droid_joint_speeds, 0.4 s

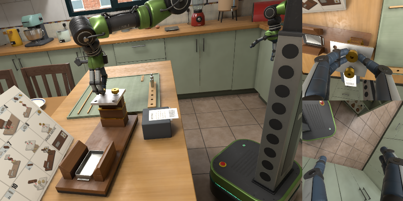R joints 2 -53 126 0 -89 0, 151 -223 954, 42 -2 -91, 91 -4 42, 126, tips 0 -75 146, 12 74 147, -12 74 147. L joints 73 45 42 28 -103 62, 287 800 1051, -9 11 -99, 67 -73 -14, 20, tips 0 19 144, 12 -18 146, -12 -18 146. Torso joints 835. Base. Camera -450 1095 1386, 72 -51 -47, -63 -77 -11

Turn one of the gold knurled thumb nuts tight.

[0.00, 0.00, 0.00, 0.00, 0.00, 0.00, 0.00, 0.000, 0.000, 0.000, 0.000, 0.000, 0.000, 0.000, 0.000, 0.000, -0.09, 0.13, -0.24, -0.88, -0.27, -1.85, 0.96, 0.000, 0.001, 0.002, 0.000, -0.002, 0.002, 0.000, 0.000, 0.000, 0.000, 0.000, 0.000, 0.000]
